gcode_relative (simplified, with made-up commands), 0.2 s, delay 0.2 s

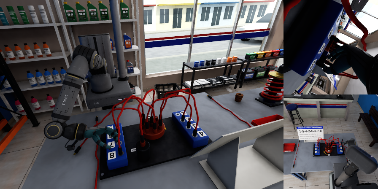R 528 37 101, 65 64 -40, -70 71 0, 28, tips 13 19 104, 18 59 105, 3 60 105. Base. Camera 936 81 531, -86 19 -48, 24 97 -5

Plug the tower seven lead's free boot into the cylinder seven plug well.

G91 G1 X-3.8 Y-3.5 Z5.3 A0.0 B0.0 C0.0 S28.1
